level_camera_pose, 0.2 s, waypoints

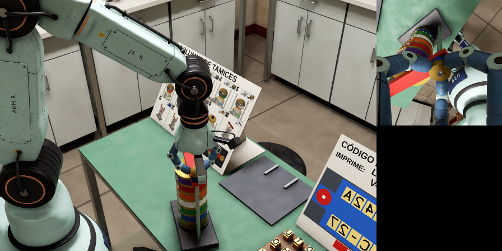R -5 667 718, 0 100 0, -80 0 -60, 24, tips 0 -19 131, 20 4 133, -15 14 133. Base. Camera 922, -2 59 81, 100 4 0
R499667429500600500420500440024t500500500i500500500m500500500 B500500500

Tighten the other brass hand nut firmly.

R499667429501600499420500439040t500492501i505511500m492501500
